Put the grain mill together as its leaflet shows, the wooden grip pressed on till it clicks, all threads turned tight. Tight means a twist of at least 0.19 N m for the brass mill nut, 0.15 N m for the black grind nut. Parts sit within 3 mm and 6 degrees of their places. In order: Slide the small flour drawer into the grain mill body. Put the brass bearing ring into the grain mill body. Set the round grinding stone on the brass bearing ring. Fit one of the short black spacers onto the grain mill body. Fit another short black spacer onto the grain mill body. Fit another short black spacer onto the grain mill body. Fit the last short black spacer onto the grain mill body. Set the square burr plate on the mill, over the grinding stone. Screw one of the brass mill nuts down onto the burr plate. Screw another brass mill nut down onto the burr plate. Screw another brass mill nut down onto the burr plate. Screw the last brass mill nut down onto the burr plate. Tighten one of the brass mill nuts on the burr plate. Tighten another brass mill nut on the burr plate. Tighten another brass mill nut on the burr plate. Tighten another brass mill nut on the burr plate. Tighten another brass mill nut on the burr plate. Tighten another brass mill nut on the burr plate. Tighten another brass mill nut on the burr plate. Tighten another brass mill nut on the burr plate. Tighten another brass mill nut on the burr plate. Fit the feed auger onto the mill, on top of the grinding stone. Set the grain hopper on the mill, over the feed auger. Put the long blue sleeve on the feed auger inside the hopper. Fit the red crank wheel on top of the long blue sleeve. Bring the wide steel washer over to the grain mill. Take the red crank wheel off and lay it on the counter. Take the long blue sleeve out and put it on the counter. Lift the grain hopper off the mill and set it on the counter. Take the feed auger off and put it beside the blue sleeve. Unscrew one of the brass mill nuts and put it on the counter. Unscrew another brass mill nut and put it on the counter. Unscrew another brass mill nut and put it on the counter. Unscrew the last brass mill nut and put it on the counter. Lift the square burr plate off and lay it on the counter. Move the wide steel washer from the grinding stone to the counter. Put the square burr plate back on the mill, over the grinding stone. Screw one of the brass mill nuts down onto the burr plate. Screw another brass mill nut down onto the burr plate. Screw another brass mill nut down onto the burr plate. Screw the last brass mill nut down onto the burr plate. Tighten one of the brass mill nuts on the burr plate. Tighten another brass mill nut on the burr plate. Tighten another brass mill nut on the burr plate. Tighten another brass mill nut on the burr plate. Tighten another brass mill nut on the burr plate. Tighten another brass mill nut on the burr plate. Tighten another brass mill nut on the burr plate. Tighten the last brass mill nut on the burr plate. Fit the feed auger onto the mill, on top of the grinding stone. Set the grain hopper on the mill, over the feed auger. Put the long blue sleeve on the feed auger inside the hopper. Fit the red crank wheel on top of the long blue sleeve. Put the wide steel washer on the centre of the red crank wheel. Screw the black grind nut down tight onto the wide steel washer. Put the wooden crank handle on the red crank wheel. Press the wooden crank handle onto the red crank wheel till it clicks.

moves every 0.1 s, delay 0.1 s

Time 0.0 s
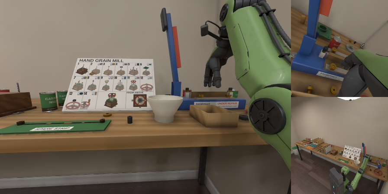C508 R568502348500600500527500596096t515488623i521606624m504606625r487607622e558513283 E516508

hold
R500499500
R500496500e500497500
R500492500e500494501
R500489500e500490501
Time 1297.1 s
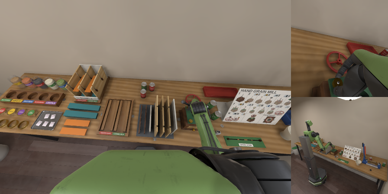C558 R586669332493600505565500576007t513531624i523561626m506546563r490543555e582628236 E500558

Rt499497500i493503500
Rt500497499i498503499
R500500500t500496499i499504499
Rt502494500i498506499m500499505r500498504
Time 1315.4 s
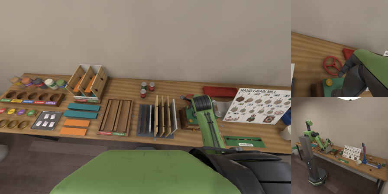C558 R579646325499600500562500579020t515523624i515571626m506544574r490540566e583627240 E500558

hold
B500500503
B500500509
B500500517
B500500525
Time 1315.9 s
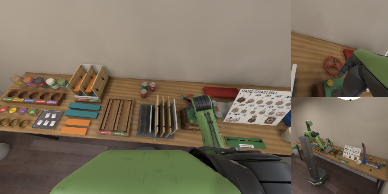C558 R579646325499600500562500579020t515523624i515571626m506544574r490540566e583627239 E500558

R499500501500500500500 B500500532
B500500538
B500500544
B500500551
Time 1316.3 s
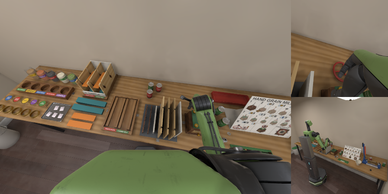C558 R579646325499600500562500579020t515523624i515571626m506544574r490540566e583627239 E500558

B500500557
R499500501 B500500562
B500500567
B500500572
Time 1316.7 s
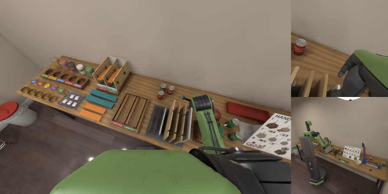C558 R579646325499600500562501579020t515523624i515571626m506544574r490540566e583627238 E500558

B500500576
B500500579
B500500582
B500500584
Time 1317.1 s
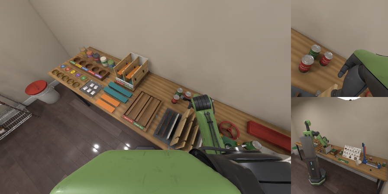C558 R579646325499600500562501579020t515523624i515571626m506544574r490540566e583627238 E500558

B500500586
B500500587
B500500588
B500500587
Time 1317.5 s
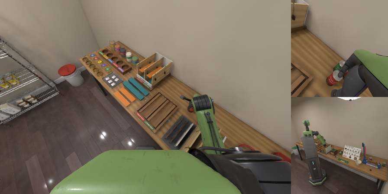C558 R579646325499600500562501579020t515523624i515571626m506544574r490540566e583627237 E500558

B500500586
B500500585
B500500584
B500500581
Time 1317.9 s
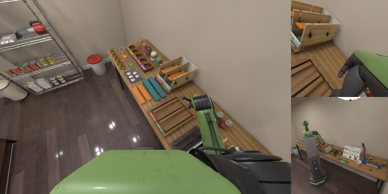C558 R579646325499600500562501579020t515523624i515571626m506544574r490540566e583627240 E500558

B500500577
B500500573
B500500569
B500500564
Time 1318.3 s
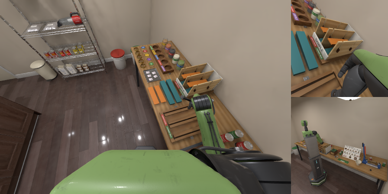C558 R579646325499600500562501579020t515523624i515571626m506544574r490540566e583627240 E500558

B500500558
B500500553
B500500547
B500500540
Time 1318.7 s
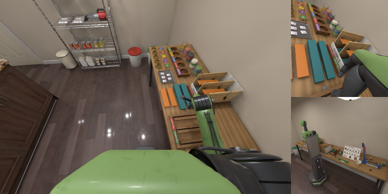C558 R579646325499600500562501579020t515523624i515571626m506544574r490540566e583627240 E500558

R500500499 B500500533
B500500527
B500500520
B500500512
